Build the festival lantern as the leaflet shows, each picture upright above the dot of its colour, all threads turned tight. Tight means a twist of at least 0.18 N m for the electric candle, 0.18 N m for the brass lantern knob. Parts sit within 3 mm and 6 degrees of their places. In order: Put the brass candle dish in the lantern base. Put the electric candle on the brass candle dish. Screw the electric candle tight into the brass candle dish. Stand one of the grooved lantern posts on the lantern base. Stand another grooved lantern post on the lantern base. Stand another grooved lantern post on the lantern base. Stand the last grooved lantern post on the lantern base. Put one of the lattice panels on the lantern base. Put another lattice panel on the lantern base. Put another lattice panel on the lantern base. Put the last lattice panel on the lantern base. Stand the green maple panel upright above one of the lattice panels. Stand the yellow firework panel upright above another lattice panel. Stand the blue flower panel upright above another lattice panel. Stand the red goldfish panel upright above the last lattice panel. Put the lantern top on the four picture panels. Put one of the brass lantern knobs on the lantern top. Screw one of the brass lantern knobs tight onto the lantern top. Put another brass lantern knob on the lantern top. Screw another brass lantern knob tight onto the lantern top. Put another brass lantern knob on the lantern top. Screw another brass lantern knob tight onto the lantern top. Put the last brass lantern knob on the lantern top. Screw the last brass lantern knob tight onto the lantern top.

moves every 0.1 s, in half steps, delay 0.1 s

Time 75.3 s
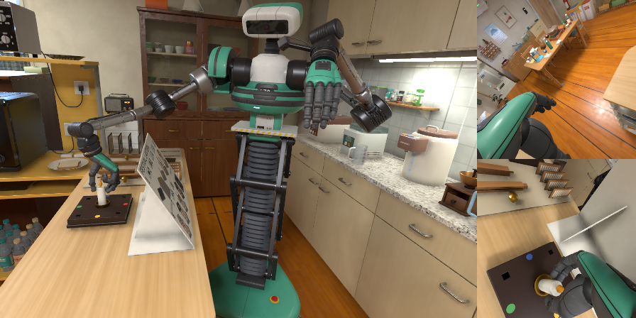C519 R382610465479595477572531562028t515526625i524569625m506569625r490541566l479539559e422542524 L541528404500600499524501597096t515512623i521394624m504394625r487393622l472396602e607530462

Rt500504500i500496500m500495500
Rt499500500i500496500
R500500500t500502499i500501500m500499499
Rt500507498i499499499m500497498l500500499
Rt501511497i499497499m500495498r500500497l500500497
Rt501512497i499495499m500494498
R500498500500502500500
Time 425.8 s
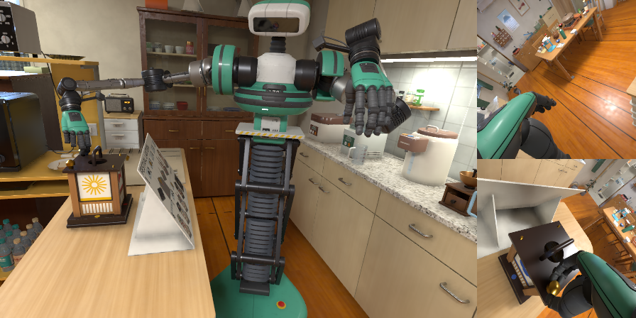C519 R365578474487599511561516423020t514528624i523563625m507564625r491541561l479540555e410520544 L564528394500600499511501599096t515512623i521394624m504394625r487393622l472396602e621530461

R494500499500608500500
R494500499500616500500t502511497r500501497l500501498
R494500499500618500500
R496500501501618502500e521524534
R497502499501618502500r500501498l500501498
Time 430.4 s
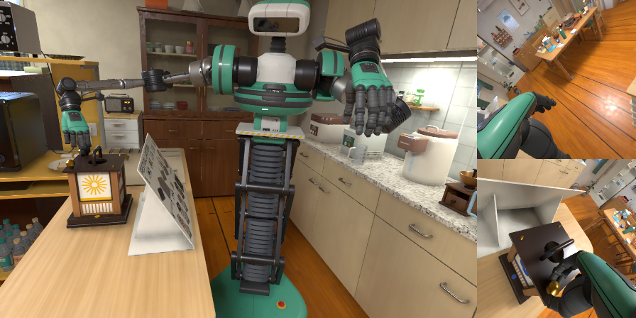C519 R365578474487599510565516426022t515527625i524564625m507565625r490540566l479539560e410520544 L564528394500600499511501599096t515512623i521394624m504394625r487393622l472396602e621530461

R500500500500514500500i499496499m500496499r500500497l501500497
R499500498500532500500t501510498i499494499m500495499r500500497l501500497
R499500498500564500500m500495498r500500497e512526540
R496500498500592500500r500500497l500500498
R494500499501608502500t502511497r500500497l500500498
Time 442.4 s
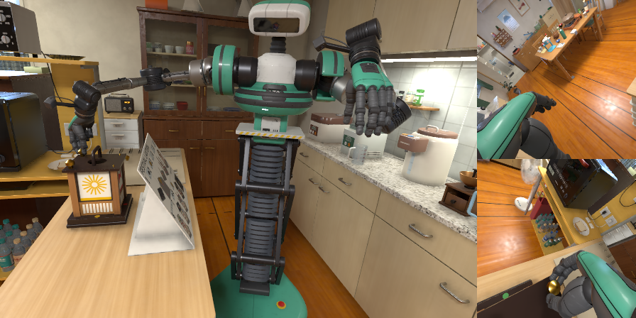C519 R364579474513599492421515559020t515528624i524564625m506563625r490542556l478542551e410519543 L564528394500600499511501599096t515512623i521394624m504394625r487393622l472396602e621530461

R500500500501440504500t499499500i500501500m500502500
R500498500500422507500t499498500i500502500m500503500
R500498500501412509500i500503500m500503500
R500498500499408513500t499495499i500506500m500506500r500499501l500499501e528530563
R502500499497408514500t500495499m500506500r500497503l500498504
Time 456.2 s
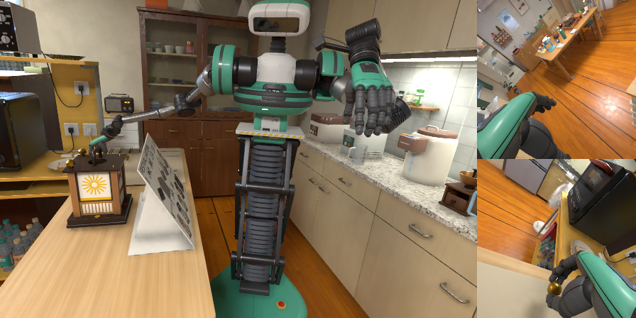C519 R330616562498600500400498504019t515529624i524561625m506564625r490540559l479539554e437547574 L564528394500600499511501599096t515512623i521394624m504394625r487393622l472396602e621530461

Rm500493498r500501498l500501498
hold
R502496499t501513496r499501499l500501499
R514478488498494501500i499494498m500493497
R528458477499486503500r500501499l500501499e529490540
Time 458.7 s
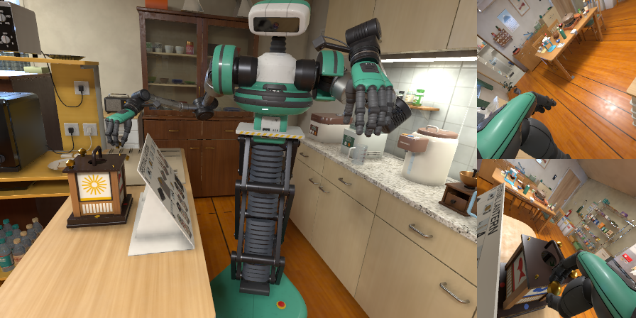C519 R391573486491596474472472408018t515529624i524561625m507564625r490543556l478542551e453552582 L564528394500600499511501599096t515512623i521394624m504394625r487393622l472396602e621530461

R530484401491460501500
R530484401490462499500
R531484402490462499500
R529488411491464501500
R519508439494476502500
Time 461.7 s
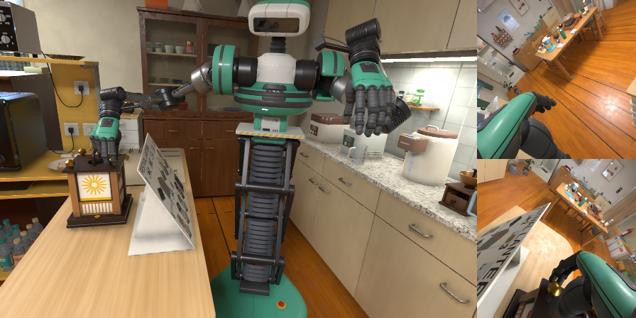C519 R402578451499600500513501401018t515528624i523560625m506563625r490543556l478542551e420539555 L564528394500600499511501599096t515512623i521394624m504394625r487393622l472396602e621530461

R499504498500544500500
R499504498500586500500
R500504500498610501500t500516496i500496499m500493498
R500504500498616501500
R497504499500618500500
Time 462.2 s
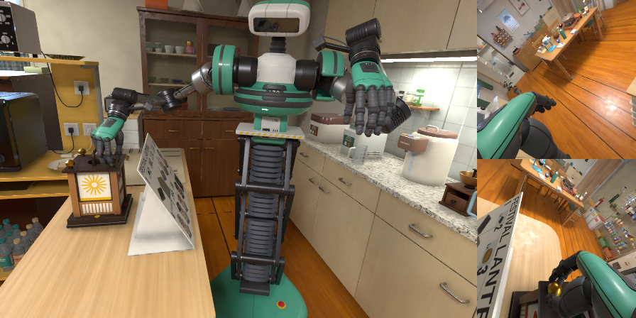C519 R402578451499600500467500406018t514528624i524560625m506563625r490543556l478542551e423542557 L564527394500600499511501599096t515512623i521394624m504394625r487393622l472396602e621530461

R494504499500620500500
R493504500501620502500
R496504501501612502500
R497502502501572502500
R499502503503530501500
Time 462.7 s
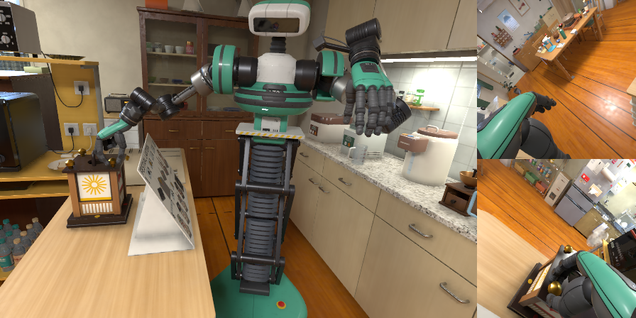C519 R401578451499600499402499480018t514529624i524560625m506563625r490543556l478542551e422548541 L564528394500600499511501599096t515512623i521394624m504394625r487393622l472396602e621530461

hold
hold
R498504501500492500500t502511497i499497499m500493497
R500504500500480500500t501504499i500499500m500498499
R500504500500460500500t500499500i500501500m500501500e492482539
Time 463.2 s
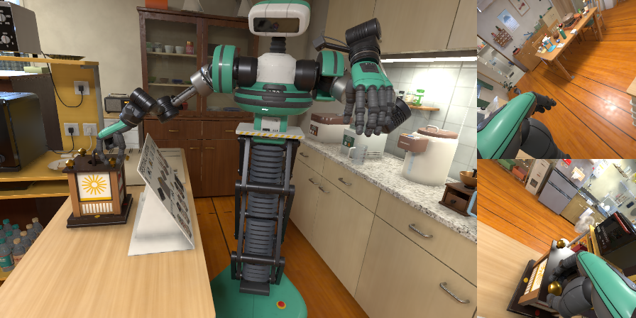C519 R401578452498600499401498489018t514528624i524560625m507563625r490543556l478542551e422548539 L564527394500600499511501599096t515512623i521394624m504394625r487393622l472396602e621530461

R500504500502438499500t499499500i500501500m500502500
R500502500502412499500t499499500i500502500m500502500
R503500501500392500500t499498500i500503500m500503500
R501496502500382500500t499495500i500507500m500505500r500499501l500499501
R501496502497380499500t500492500i500510500m500506500r500500503
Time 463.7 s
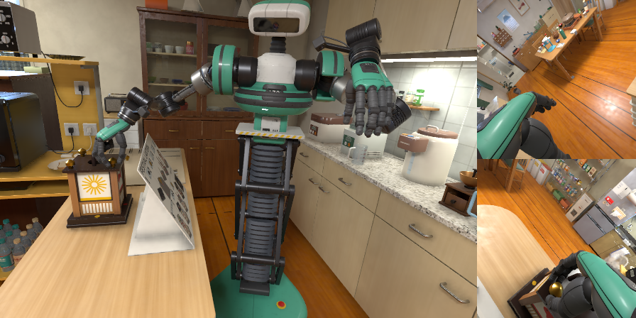C519 R402578451499600501424500435024t514526625i524563626m506566625r490543556l478542551e422544552 L564528394500600499511501599096t515512623i521394624m504394625r487393622l472396602e621530461

R501496502497382499500t501496500r500499504l501498505
R501496502497384499500t501499500r500499503l501499504
R500496500499384498500r500497504
R500494500498384497500r500498504l500500502
R500494500498398497500
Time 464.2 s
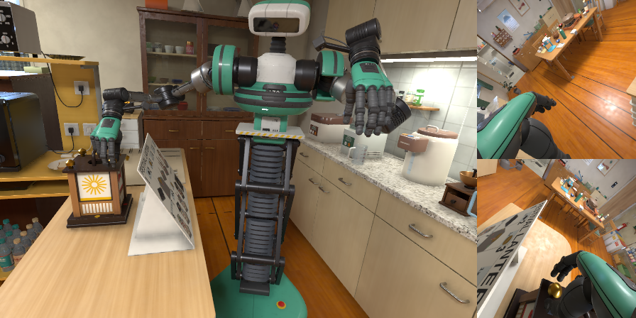C519 R403578452498600501517501401037t514521625i524573626m506572625r490541561l479540555e419537555 L564528394500600499511501599096t515512623i521394624m504394625r487393622l472396602e621530461

R501496502497420499500r500500502l500500502
R501498502499450498500r500500502
R501498502499472498500t501503500i499497500m500498500r500500502l501499503
Rt501506500i499494500m500495500
R501498502500496500500
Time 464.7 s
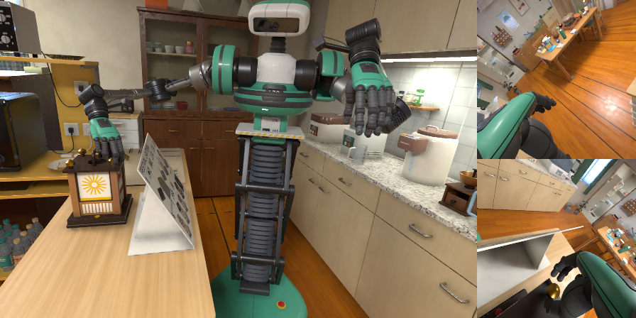C519 R402578452499600500571500429036t515521625i524572626m506572625r490540565l479539558e413531544 L564528394500600499511501599096t515512623i521394624m504394625r487393622l472396602e621530461

Rt500505500i500494500m500495500
R500500500t500499500i500495500m500495500
Rt500504499i500498499m500499499l500501500
Rt501508498i500498499m500499499r500501498l500501498
Rt501512497i500497499m500498499r500500497l501500497
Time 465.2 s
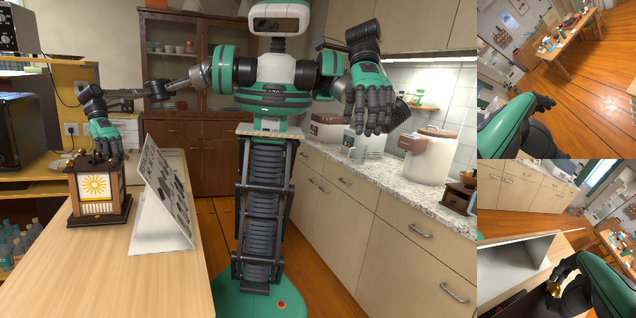C519 R402578452499600500572500430024t515525625i523563625m506565625r490540566l479539560e413530544 L564528394500600499511501599096t515512623i521394624m504394625r487393622l472396602e621530461

Rm500497499r500500497l501500497
Rt501512497i500497499m500497499r500500497l501500497
R503498498500502500500i499496499m500496499r500500497
R503498498500512500500r500500497l500500498
R503498498500528500500i499497499r500500497l500500498
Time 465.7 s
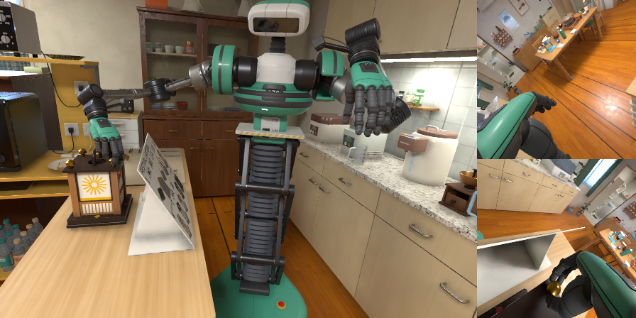C519 R402578452499600500571501430020t515528624i523562625m507563624r490540561l479539555e413530544 L564527394500600499511501599096t515512623i521394624m504394625r487393622l472396602e621530461

R501498497500558500500l500500498
R501500497500586500500m499497499r500501497l500501498
R501500497500602500500l500501498
R499500498499606503500
R499500498499608503500r499501499l500501499
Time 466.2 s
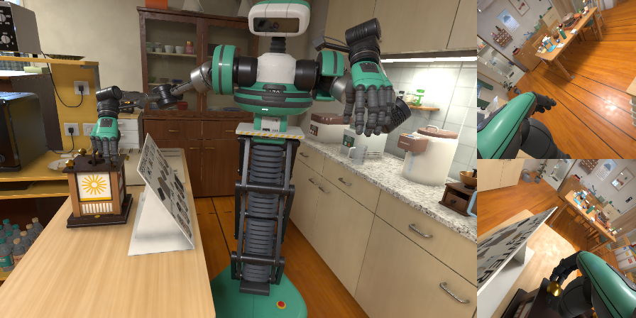C519 R403578452499600501506501400019t515528624i523562625m506564624r491541557l479540552e420537556 L564527394500600499511501599096t515512623i521394624m504394625r487393622l472396602e621530461

R499500498498608501500
R499500498500606500500
R499500498500606500500t502510498r500502499
R499500498501606502500e486504450
R497500499499606503500
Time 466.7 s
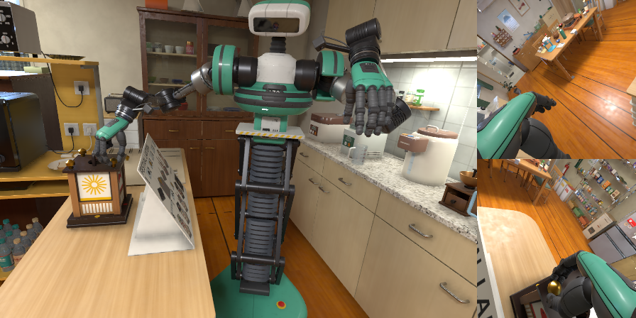C519 R402578452500600500430500429019t514529624i523563625m506564625r490542556l478541551e421541556 L564528394500600499511501599096t515512623i521394624m504394625r487393622l472396602e621530461

R498500501501606502500
R499502503501602502500
R499500503503570501500e496506433
R500500500503532501500
hold
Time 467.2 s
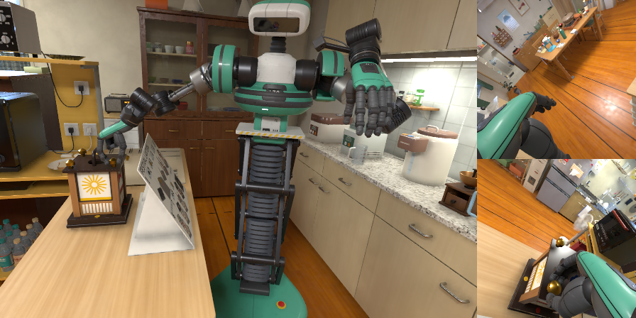C519 R402578452499600500400499497019t515529624i523563625m506564625r490543556l478541551e419543538 L564528394500600499511501599096t515512623i521394624m504394625r487393622l472396602e621530461

R501500502500500500500
hold
hold
R500500500500492500500t501507498
R500500500498480501500t500503500i500499500m500498500
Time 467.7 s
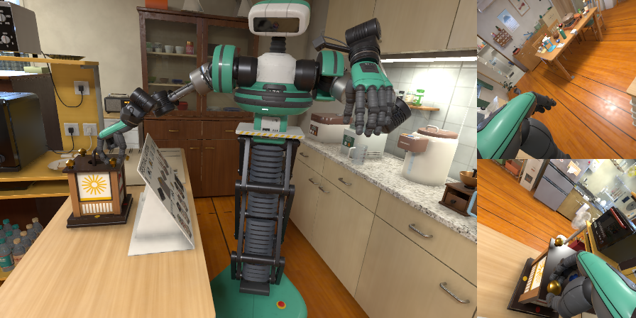C519 R402578452499600500400499498019t515529624i523563625m506564625r490543556l478541551e418543537 L564528394500600499511501599096t515512623i521394624m504394625r487393622l472396602e621530461

R500500500498458501500t500499500i500501500m500501500
R500502500501440497500t500499500i500501500
R500502500502418496500t500498500i500502500m500502500
R501500497504404495500t500498500i500503500m500503500
R501498497506396494500t500495500i500505500m500506500r500499501l500500501
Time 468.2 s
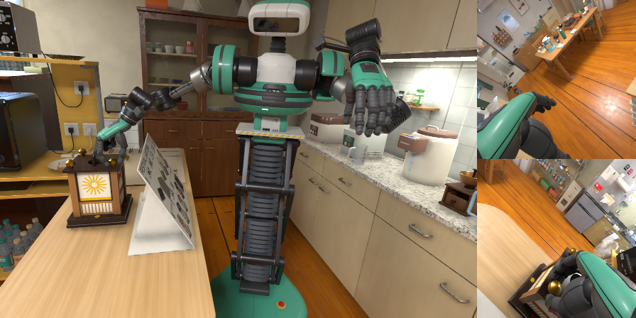C519 R402578452501600502414501449024t515527624i523565625m506566625r490543556l478541551e418540547 L564528394500600499511501599096t515512623i521394624m504394625r487393622l472396602e621530461

R501496497506396494500t500495500i500506500r500498504l500500503
R501498497505396497500r500499503l500499503
R501498497506394498500r500499506l501498505
R502498499506394498500i500501500m501501500r500499505
R502498499507394500500r500500504l500500503
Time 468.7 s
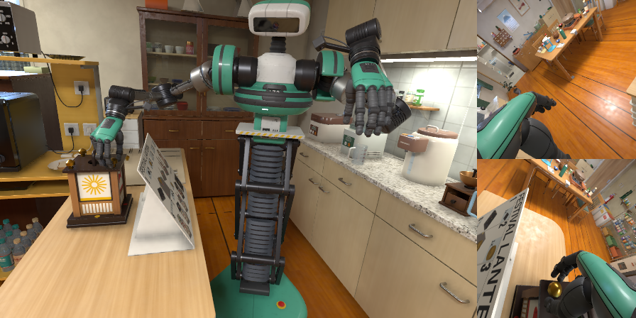C519 R403578451497599510498510401035t515522624i523571625m506572625r490541562l479539557e417534553 L564528394500600499511501599096t515512623i521394624m504394625r487393622l472396602e621530461

R503498501507394500500r500500502l500500502
R503496501507398503500r500500502l500500502e471450450
R504498502504412502500
R502498503503428501500
R501498504502454499500
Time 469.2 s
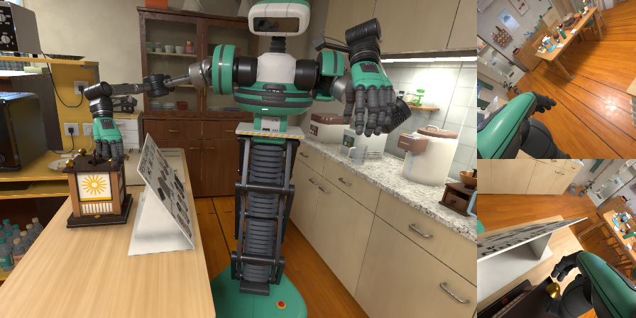C519 R403578452487599510567516427035t515522624i523572625m507572625r490541565l478539559e412525544 L564528394500600499511501599096t515512623i521394624m504394625r487393622l472396602e621530461

R499498503500474500500t500502500i500499500m500498500
Rt500505500i500493500m500492500
Ri500491500m500496500
Rt500504500i500496500m500495500
Rt500499500i500499500m500499500
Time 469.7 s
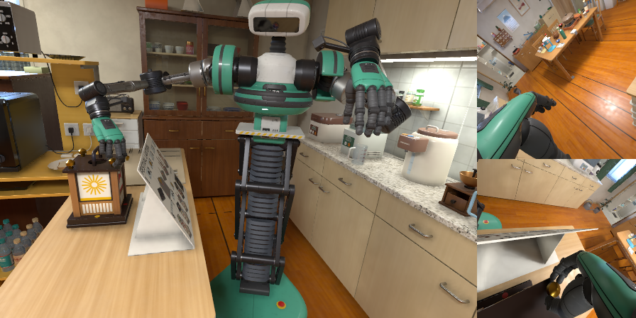C519 R403578452485599507578516440026t515525624i523565625m507567625r490541565l478539559e410521540 L564528394500600499511501599096t515512623i521394624m504394625r487393622l472396602e621530461

Rt500504499m500498500
Rt501508498i500498499m499497499r500500498l501500498
Rt501511497i500497499m499496498r500500497
Rl501500497
Rt501511498i500497500m500497499r500500497
R503498498500502500500t501510498r500500497l501500498
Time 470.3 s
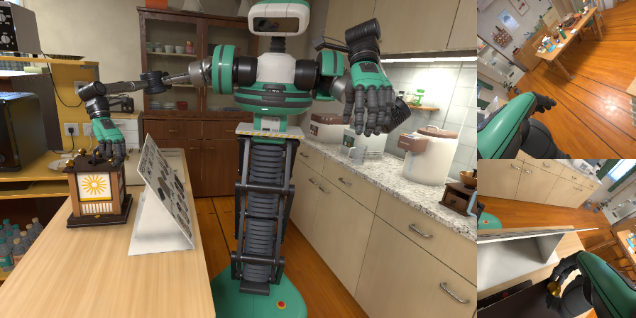C519 R402578452485599508578516440020t515528623i524563624m506564624r490541563l479539557e410522540 L563527394500600499511501599096t515512623i521394624m504394625r487393622l472396602e621530461

R503498498500512500500l500500498
R501498497500530500500i499498499r500500497l500500498
R501500497500566500500l500500498
R499500496500598500500m500497499r500501497l500501498
R497498495500614500500t501511497i500497499m500496499l500501498
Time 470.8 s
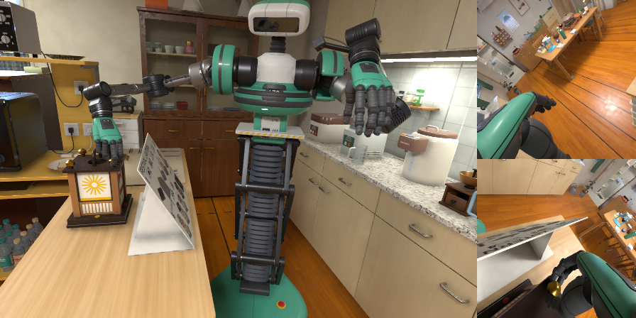C519 R403578452489599512555516418020t515528624i523562624m506563624r491541559l479539553e412525544 L564528394500600499511501599096t515512623i521394624m504394625r487393622l472396602e621530461

R497498495500616500500t501511498
R495500496499618503500r499501499l500501499e509510525
R495500496499618503500
R494500499498618501500m500495499r499501499l500501499
R496500501500618500500
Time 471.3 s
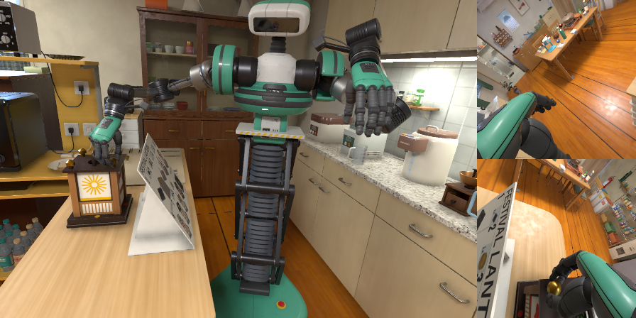C519 R402578451505599514450515414020t514528624i524562624m506564625r490542556l478541551e415531551 L564528394500600499511501599096t515512623i521394624m504394625r487393622l472396602e621530461

R496500501501618502500e480470456
R496500501501610502500
R497500502499572503500
R498500501501530502500t503510497r500501500
hold
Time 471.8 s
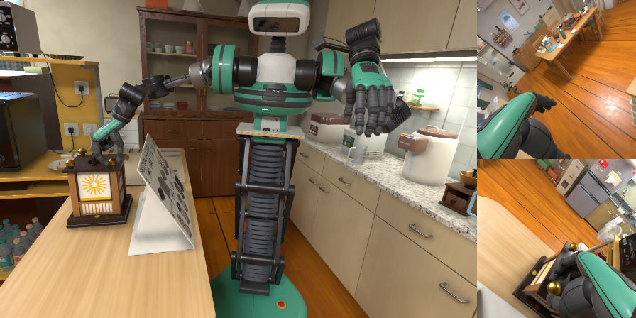C519 R402578452513599507406514469019t514529624i524563624m506564625r490542556l478542551e411526542 L564528394500600499511501599096t515512623i521394624m504394625r487393622l472396602e621530461

hold
R500500500500490500500t502507498m500496498
R500500500500478500500t500502500i500499500m500499500
R502500499500460500500t499500500i500501500m500501500
R503500498500440500500t499499500i500501500m500502500
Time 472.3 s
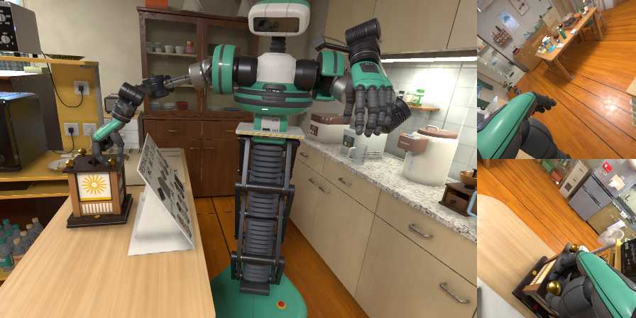C519 R402578452512599509411515456021t516527624i524563625m506564625r490543556l478542551e412527544 L564528394500600499511501599096t515512623i521394624m504394625r487393622l472396602e621530461

R503500498499418498500t499499500i500502500m500503500
R503500498499402498500t499498500i500503500m500502500e513514537
R502498499500394500500t499495500i500506500m500506500r500499501l500499501
R504498499498394501500r500500503
R504500499500394500500i500504501r500499504l501498505
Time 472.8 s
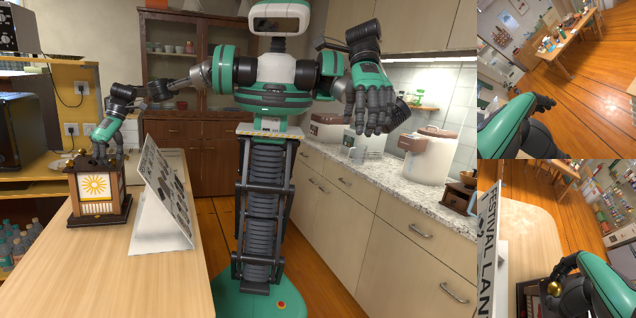C519 R402578451502599516465516408030t515524624i524568624m506570625r490542557l478541551e414530551 L564528394500600499511501599096t515512623i521394624m504394625r487393622l472396602e621530461

R503500501499392498500t500498500i500503501r500499503l501499504
R503498501499392498500r500497504l501498504
R504498502499396498500r500498504l500500504
R504498502500410500500l500500504e482462462
R502498503500428500500r500500502
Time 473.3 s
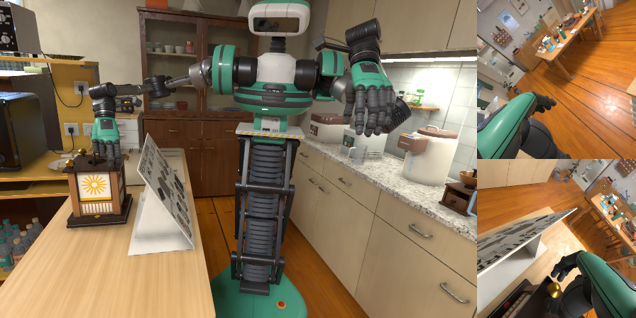C519 R403578451489599512552516416036t515521624i524572625m506572625r490540563l478539558e412527547 L564528394500600499511501599096t515512623i521394624m504394625r487393622l472396602e621530461

R501498504500452500500r500500502
R499498503499474498500t500503500i500497500m500498500
Rt500505500i500495500m500495500
Ri500495500
Rt500504500i500495500m500495500
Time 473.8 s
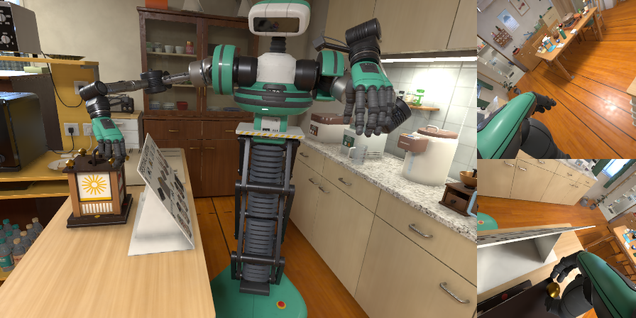C519 R403578452486599508575516436029t515524624i524568625m506569625r490540565l478539560e410521541 L564528394500600499511501599096t515512623i521394624m504394625r487393622l472396602e621530461

Rt500499500i500495500m500495500
Rt501501500i500499500m500501500
Rt501506499i499499499m500500499r500501499l501500499
Rt501512498i499496499m500497499r500500497l501500497
R500500500500498500500t501513497i499495499m500494499r500500497
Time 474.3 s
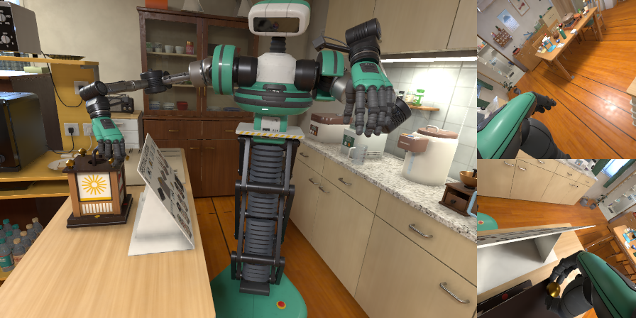C519 R403578452486599508575516436024t515526624i523564625m506566625r490540565l479539559e410521541 L564528394500600499511501599096t515512623i521394624m504394625r487393622l472396602e621530461

Rr500500497l501500497
R502500499500502500500t501512497i500496499m500496499r500500497l501500498
R502500499500514500500l501500498
R502500499500532500500r500500497l500500498
R501500497501566502500i499496499l500500498
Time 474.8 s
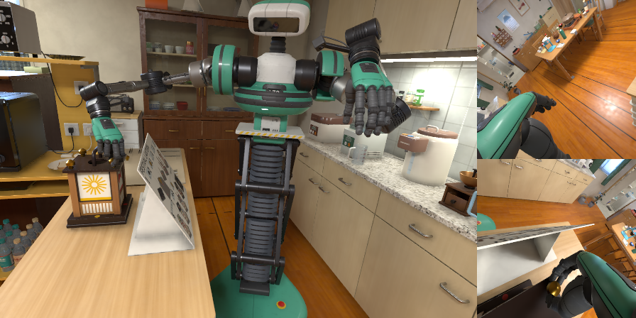C519 R402578452486599509571516431020t515528624i524562625m506563625r490540560l479539555e410522542 L564528394500600499511501599096t515512623i521394624m504394625r487393622l472396602e621530461

R499500496501596502500
R497500495500612500500r500501498l500501498
R495500496500618500500e513518534
R494500499498618501500
R494500499498618501500t503511497r500501499l500501499
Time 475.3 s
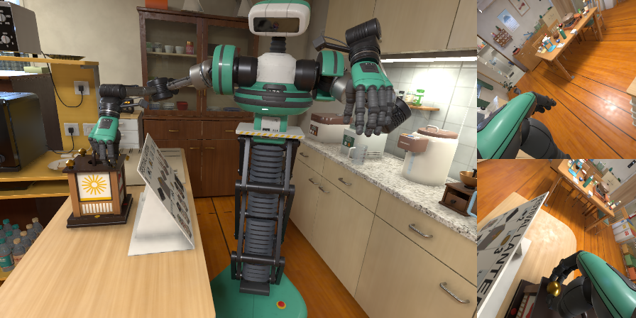C519 R402578451498599516494516401020t514528624i523562625m506564625r490541557l479540552e414529550 L564528394500600499511501599096t515512623i521394624m504394625r487393622l472396602e621530461

R494500499500618500500
R496500501501618502500e484476465
R497500502501618502500r499502499l500501499
R497500502501610502500e474444443
R497500502501572502500
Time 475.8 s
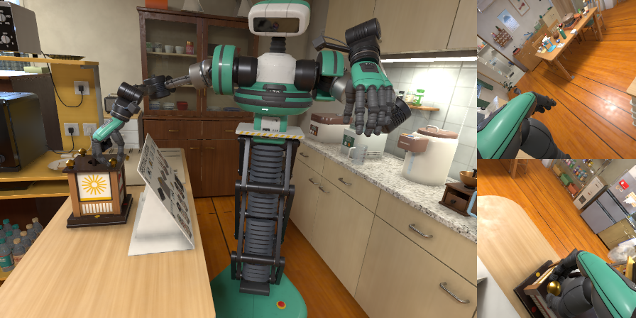C519 R402578451513599509412515454020t515528624i524562625m506564625r490542556l478542551e412527546 L564527394500600499511501599096t515512623i521394624m504394625r487393622l472396602e621530461

R497500502501530502500
hold
hold
R500500500500490500500t502508499i499496499
R500500500500478500500t500503500i500499500m500499500
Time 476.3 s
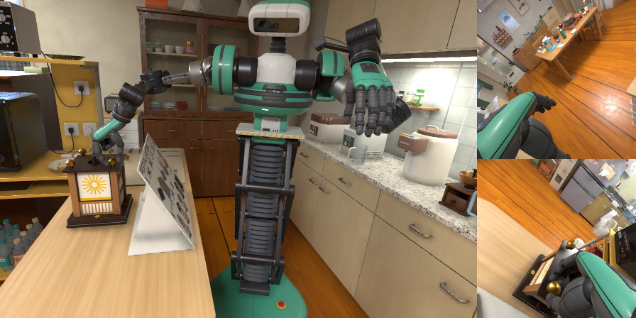C519 R402578452513599506405514474020t515528624i524562625m506564625r490543556l478542551e410521541 L564528394500600499511501599096t515512623i521394624m504394625r487393622l472396602e621530460

R502500499500458500500t499500500i500501500m500501500
R503500498500440500500t499499500i500501500m500502500
R503500498500418500500t499498500i500502500m500502500
R503500498500402500500t500497500i500503500m500502500e516522538
R504500499500394500500t500495500i500507500m500506500r500499501l500499501
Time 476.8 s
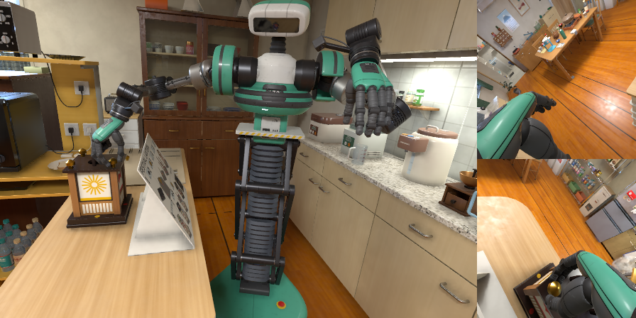C519 R402578451509599513430515431024t515526625i524564625m506566625r490543556l478542551e413528548 L564528394500600499511501599096t515512623i521394624m504394625r487393622l472396602e621530461

R504500499500394500500i500507500r500499502
R504500499500394500500r500498506l501498505
R504498499499392498500m500502500r500499504l501499503
R503498501499392498500i500501500l501499506
R504500502499396498500r500498503e483470468
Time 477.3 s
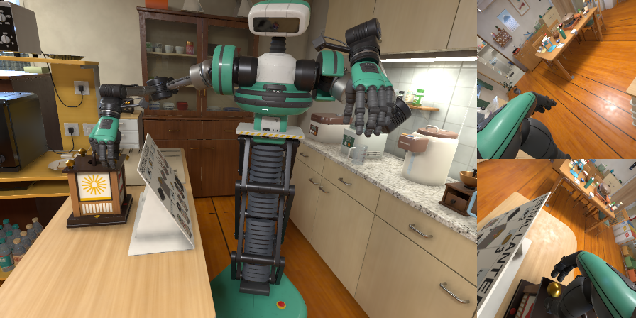C519 R403578451494599515515516402035t515521624i524572625m506572625r490541561l478540555e414528550 L564528394500600499511501599096t515512623i521394624m504394625r487393622l472396602e621530461

R504498502499410498500r500498503l501499504
R502498503499428498500r500499503l500500502
R501498502500452500500l500500501
R501498502500474500500t500503500i500497500m500498500r500501502
R501498502500490500500t500506500i500495500m500495500
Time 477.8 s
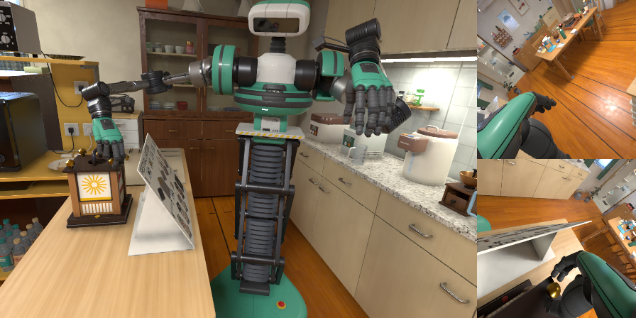C519 R403578452486599509571516431035t515522625i524572625m506572625r490539565l478539559e410521542 L564528394500600499511501599096t515512623i521394624m504394625r487393622l472396602e621530461

Ri500495500
Rt500502500i500495500m500495500
Rt500499500i500495500m500495500
Rt500501500i500498500m500498500
Rt501506499
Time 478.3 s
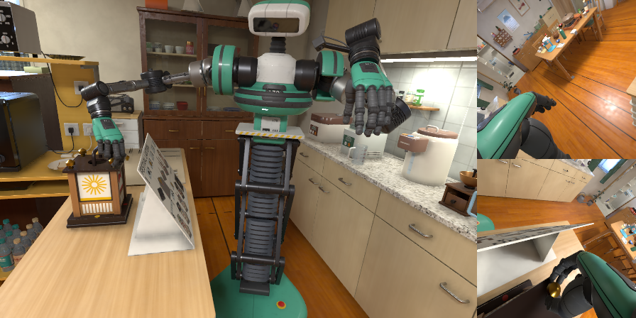C519 R403578452486599509572516432025t515524625i524564625m506565625r490540566l478539559e410521542 L564528394500600499511501599096t515512623i521394624m504394625r487393622l472396602e621530461

Rt501512498i500497499m500498499r500500497l501500498
Rt501514496i499495498m500496498
Rt501513497i499496499r500500497l501500497
R502498499500502500500t501512497i499497499m500496499r500500497
R501498497500512500500l501500498
R502500496500530500500r500500497l500500498
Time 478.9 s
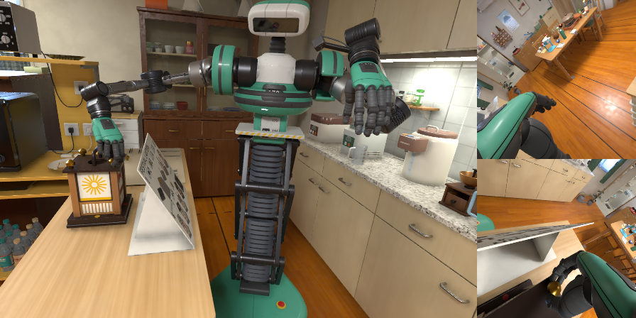C519 R402578452486599509571516431020t515528624i523562625m507564625r490540562l479539556e410521543 L564527394500600499511501599096t515512623i521394624m504394625r487393622l472396602e621530461

R499500496500562500500l500500498
R498500497500590500500r500501497l500500498
R498500497500604500500e516524542
R497500495500606500500r500501498l500501498
R495500496501606502500
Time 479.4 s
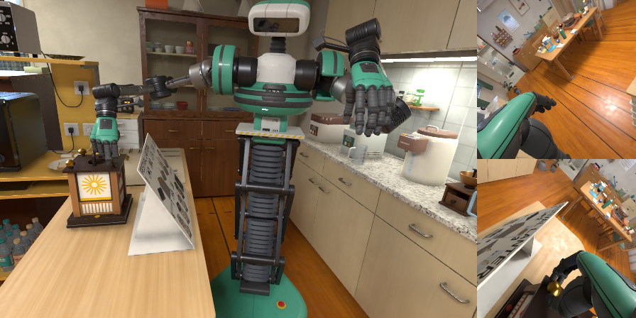C519 R403578452494599515522516404020t515528624i523562624m507564625r490540558l479540553e413527549 L564527394500600499511501599096t515512623i521394624m504394625r487393622l472396602e621530461

R494500499499608503500
R494500499499608503500r500501499l500501499
R496500501500606500500
R496500501500606500500e482468462
R497500502500600500500m499495498r499502499l500501499
